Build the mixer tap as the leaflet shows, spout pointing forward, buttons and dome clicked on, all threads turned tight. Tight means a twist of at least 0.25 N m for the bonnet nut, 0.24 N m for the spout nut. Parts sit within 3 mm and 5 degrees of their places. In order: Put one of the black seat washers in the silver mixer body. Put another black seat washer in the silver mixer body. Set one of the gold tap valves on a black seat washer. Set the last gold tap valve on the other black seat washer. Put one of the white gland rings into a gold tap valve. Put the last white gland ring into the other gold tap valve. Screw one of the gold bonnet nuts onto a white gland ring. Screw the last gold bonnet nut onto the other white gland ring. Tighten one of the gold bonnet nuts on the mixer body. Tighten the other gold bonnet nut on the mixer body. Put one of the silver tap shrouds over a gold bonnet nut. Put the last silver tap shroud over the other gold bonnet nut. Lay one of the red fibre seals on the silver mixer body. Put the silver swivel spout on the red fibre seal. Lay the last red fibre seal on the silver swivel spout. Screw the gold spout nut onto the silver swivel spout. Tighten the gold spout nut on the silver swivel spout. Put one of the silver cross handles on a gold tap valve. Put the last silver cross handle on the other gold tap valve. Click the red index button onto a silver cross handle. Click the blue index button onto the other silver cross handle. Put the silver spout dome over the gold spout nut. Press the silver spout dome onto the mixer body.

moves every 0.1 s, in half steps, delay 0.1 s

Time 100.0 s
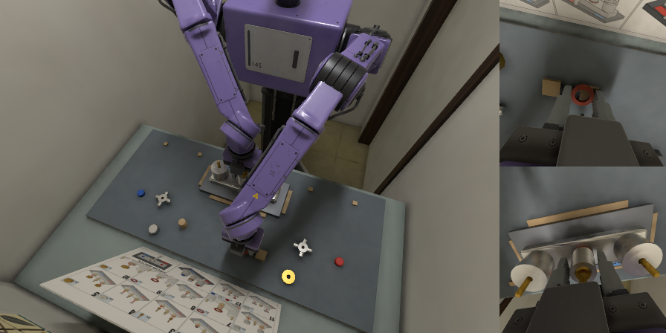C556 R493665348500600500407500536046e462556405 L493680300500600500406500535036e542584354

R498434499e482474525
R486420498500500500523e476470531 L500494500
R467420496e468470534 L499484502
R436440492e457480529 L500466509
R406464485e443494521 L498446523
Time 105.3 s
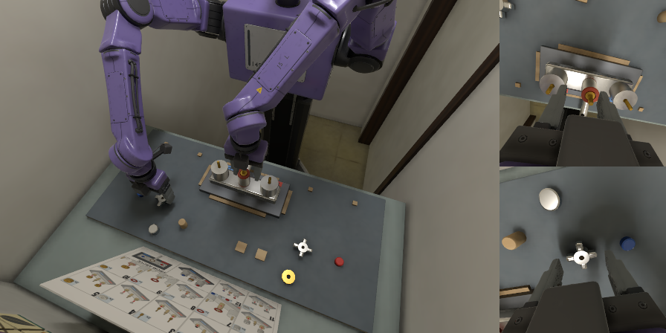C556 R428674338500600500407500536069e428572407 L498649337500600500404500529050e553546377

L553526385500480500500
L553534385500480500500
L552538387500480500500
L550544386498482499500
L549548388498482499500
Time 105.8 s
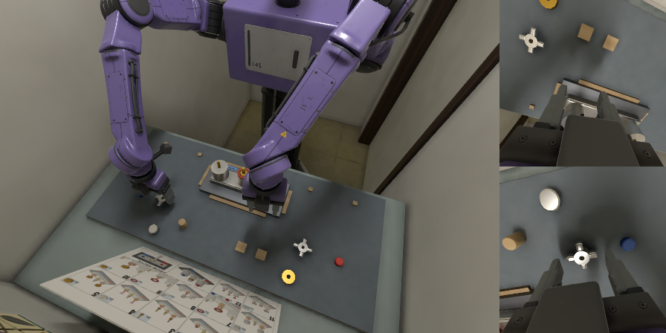C556 R428674338500600500407500536069e428572407 L508656313500600501401500516050e556555365

L548552390497482501500
L547554392497482501500
L546558396497482501500
L543558401498484499500
L536558418498486499500
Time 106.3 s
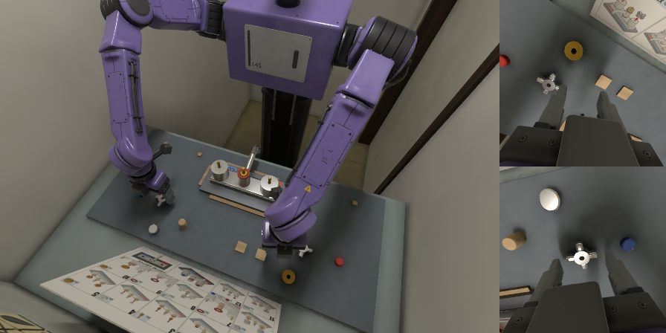C556 R428674338500600500407500536069e428572407 L518668291500600500400500503050e557571352

L529552434498488499500
L517542457
L509530475
hold
L500508496
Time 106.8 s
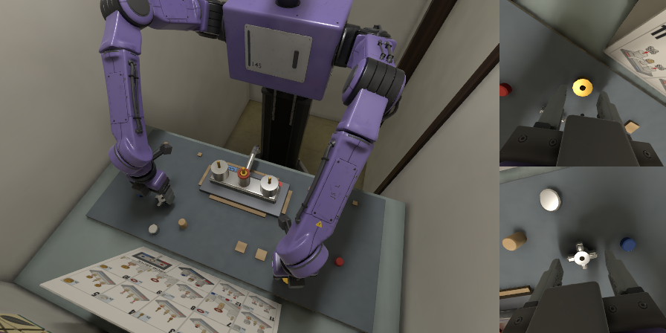C556 R428674338500600500407500536069e428572407 L522676281500600500400501498050e557583348

hold
hold
hold
L500512500
L501522498502498501500
L503532499
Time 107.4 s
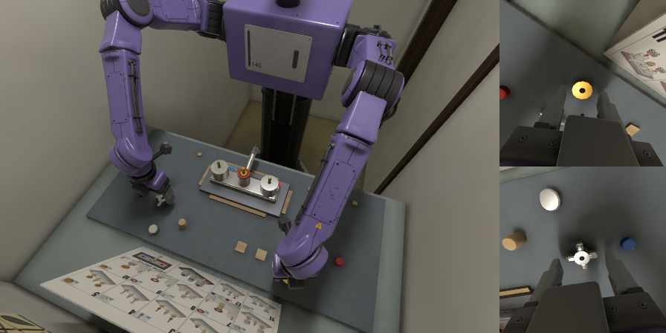C556 R428674338500600500407500536069e428572407 L522677281500600500400500498050e557584347

L500530500
L500520500
L500510500
hold
L500500500497500501474
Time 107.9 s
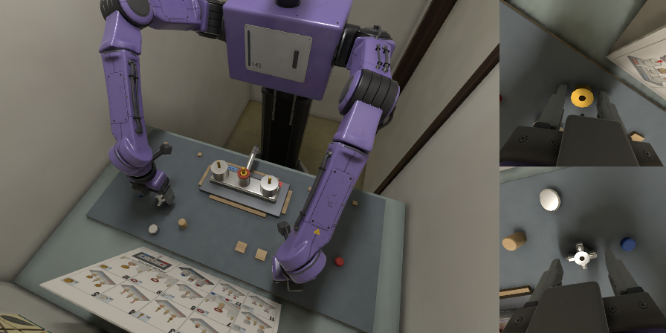C556 R428674338500600500407500536069e428572407 L522682281500600501400500497050e556587346

hold
hold
L500500500500500500500
hold
hold
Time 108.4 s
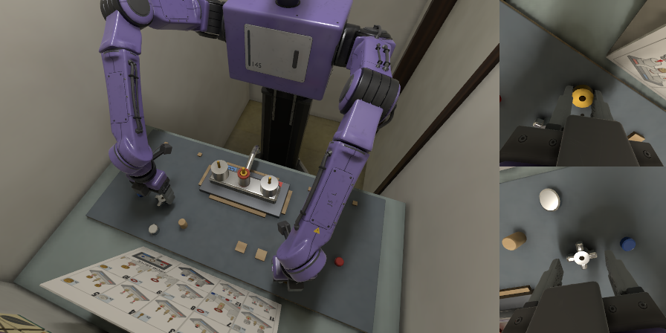C556 R428675338500600500407500536069e428572407 L522682281500600500400500497032e556587347

hold
L500488500
L498476504
L494452515
L487436534e510436517
L474426559
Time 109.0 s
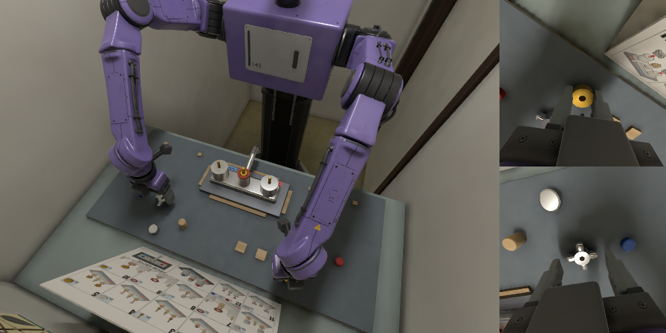C556 R428675338500600500407500536069e428572407 L521676283500600500400500497032e557581348

L464426582
L456432601
L453438608
L452446614
L452450614
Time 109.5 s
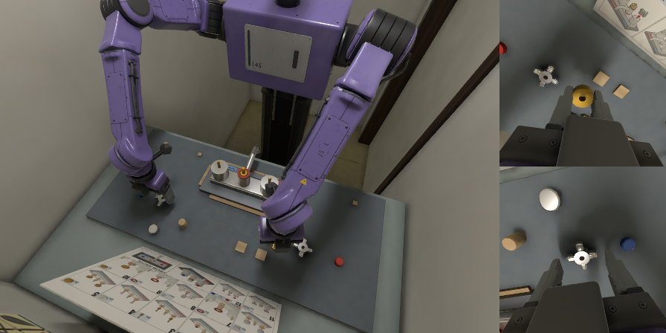C556 R428675338500600500407500536069e428572407 L513662302500600499400500497032e556562359

L451454616
L451456616
L450460618
L448462617
L448464617
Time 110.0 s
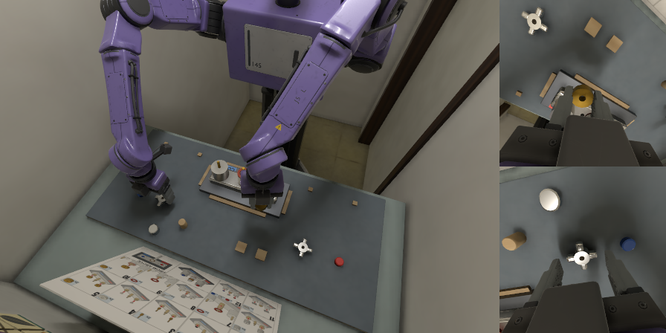C556 R428675338500600500407500536069e428572407 L502653326500600499400500497032e552549374

L451468612
L458472600e495474550
L464478582e505482528
L474484559e510490513
L483490538
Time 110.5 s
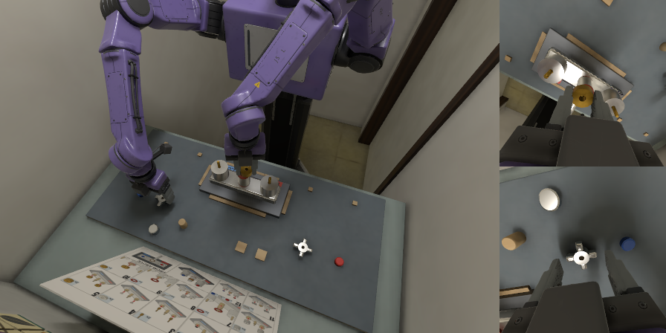C556 R428674338500600500407500536069e428572407 L494647346500600499400500497032e551544384

L491494520
hold
hold
hold
hold
L500510500
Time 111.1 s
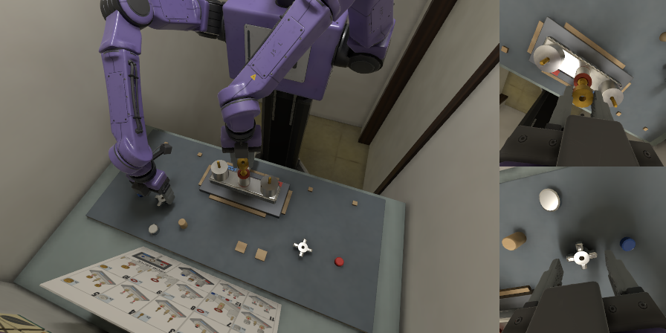C556 R428674338500600500407500536069e428572407 L493647348500600500400500497032e551544385

L500520500
L500526500
L500526500
L500528500
L502532501
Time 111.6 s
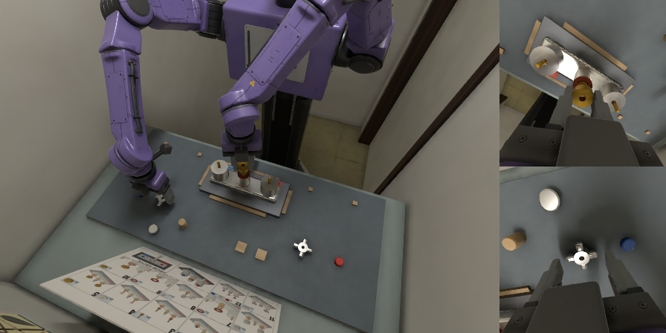C556 R428674338500600500407500536069e428572407 L493651348500600500400500497032e549545384

L500534500
L500528500500506500500e499512478
L500516500500530500500e514512463
L500508500500558500500e526510457
L500504500500578500500e530512456
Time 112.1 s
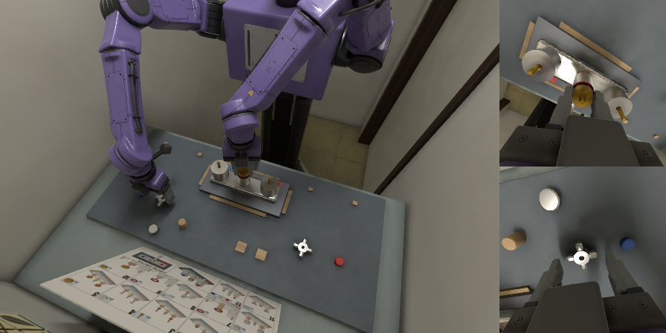C556 R428674338500600500407500536069e428572407 L493656348500600500401500511032e550547379

L500504500500582500500
L500504500500560500500
L500504500502534501500
hold
hold
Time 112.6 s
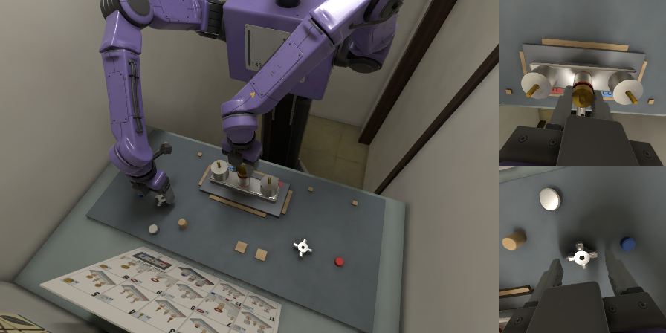C556 R428674338500600500407500536069e428572407 L493656348500600500412500547032e553549373

hold
L500504500500522500500
L500504500500546500500
L500504500500580500500
L500504500502606501500
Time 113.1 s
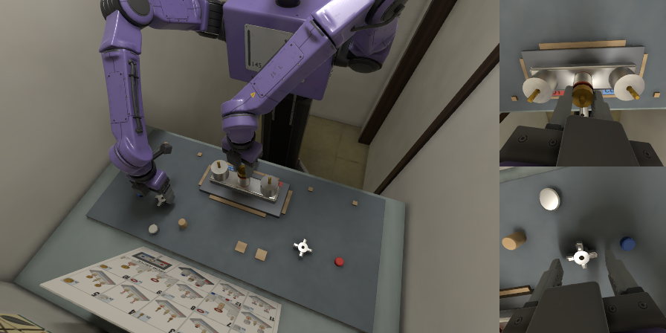C556 R428674338500600500407500536069e428572407 L493656348500600500424500565032e555550371

L500504500502624501500
L500504500500630500500e538538443
L500504500500632500500
L500504500500632500500
L500504500500632500500
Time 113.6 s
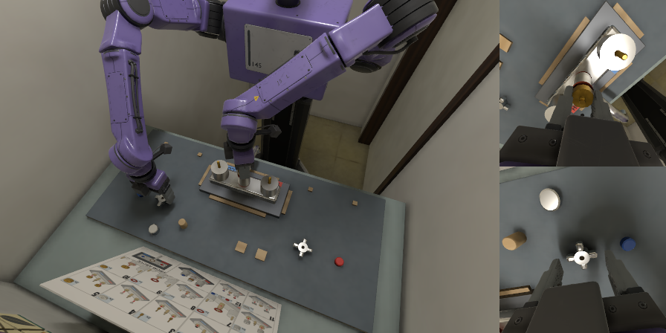C556 R428674338500600500407500536069e428572407 L493656348500600500505500600032e563557360

L500504500500632500500e530550452
L500504500500634500500
L500504500500634500500
L500504500500634500500e523554462
L500504500500632500500
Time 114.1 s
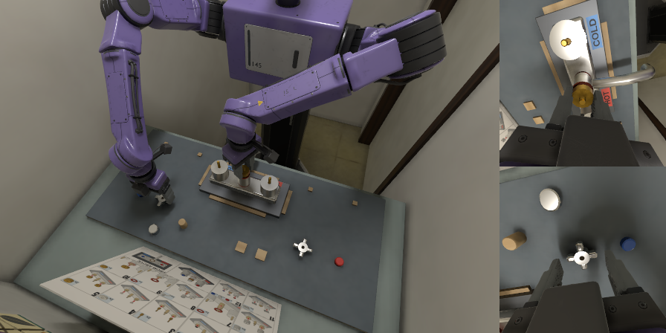C556 R428674338500600500407500536069e428572407 L493656348500600500584500554032e569566352

L500504500500632500500
L500504500500632500500e517554470
L500504500500632500500
L500504500500634500500
L500504500500634500500e511554479
